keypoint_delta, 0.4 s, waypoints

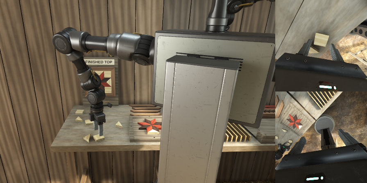R 368 201 925, 0 100 0, 89 0 -47, 110. L -207 601 968, 0 100 0, 53 0 -85, 61. Base. Camera 654, 1 35 94, 100 -2 0

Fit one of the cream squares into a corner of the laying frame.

R500500500 L500532500 B500500500
